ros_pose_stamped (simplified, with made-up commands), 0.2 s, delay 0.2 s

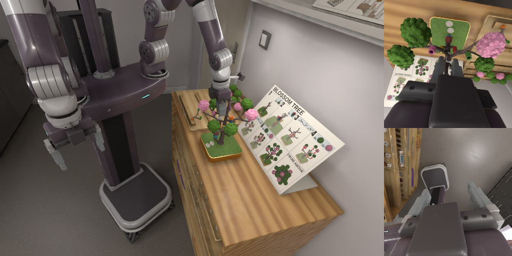R 324 -257 268, 0 0 -100, 0 -100 0, 94. L 411 266 229, 9 15 -98, -84 54 0, 22. Base. Camera 788 -317 701, -52 56 -65, 70 71 6
right_pose: {position: {x: 0.3240, y: -0.2570, z: 0.2683}, orientation: {x: -1.000, y: 0.000, z: 0.001, w: 0.000}}
right_gripper: {position: 0.0940}
left_pose: {position: {x: 0.4113, y: 0.2660, z: 0.2292}, orientation: {x: -0.476, y: 0.875, z: 0.044, w: 0.077}}
left_gripper: {position: 0.0220}
base: {forward: 0.0000, left: 0.0000, turn_left: 0.000}

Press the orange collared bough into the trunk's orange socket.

right_pose: {position: {x: 0.3240, y: -0.2572, z: 0.2678}, orientation: {x: -1.000, y: 0.000, z: 0.001, w: 0.000}}
left_pose: {position: {x: 0.4102, y: 0.2645, z: 0.2356}, orientation: {x: -0.477, y: 0.875, z: 0.045, w: 0.076}}
base: {forward: -0.0001, left: 0.0000, turn_left: 0.000}
